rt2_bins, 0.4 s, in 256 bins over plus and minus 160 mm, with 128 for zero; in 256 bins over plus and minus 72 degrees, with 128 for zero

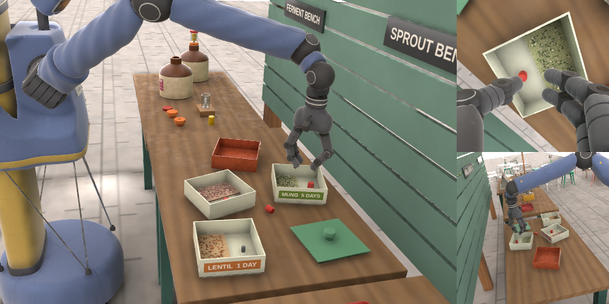R 827 -706 109, -2 2 -100, -73 68 3, 27, tips 0 -25 176, 15 24 178, -15 24 178. Base. Camera 291 -1808 706, 23 87 -43, 97 -24 4

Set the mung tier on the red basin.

0 118 129 125 127 126 167 210 128 128 128 128 128 128 128 128 128 128 128 128
